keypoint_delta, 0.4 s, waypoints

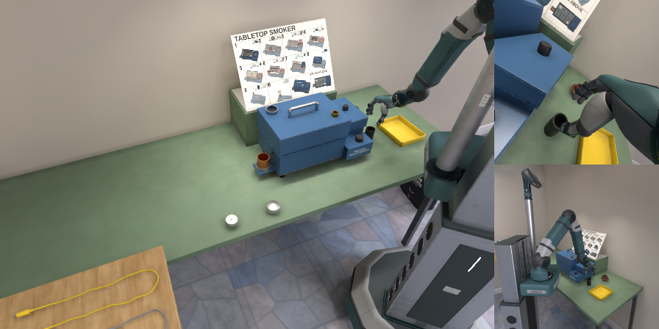R 516 833 1144, -15 99 5, -27 -9 96, 54, tips 15 13 124, 24 81 125, 7 82 125. Base. Camera 960, -2 69 72, 100 3 0

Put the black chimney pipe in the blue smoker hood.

R481542507546496496526509480t500500500i500500500m500500500 B500500500
